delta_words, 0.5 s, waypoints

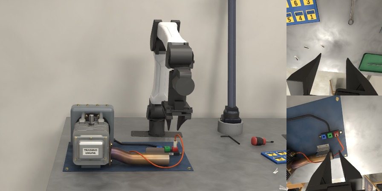R 112 434 1407, 0 100 3, 100 0 9, 27. L 670 437 1342, 0 100 6, 100 0 2, 75. Camera 547, 1 23 97, 100 -3 0

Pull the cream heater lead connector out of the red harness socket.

R right 13 down 18 away 40 tipaway 0
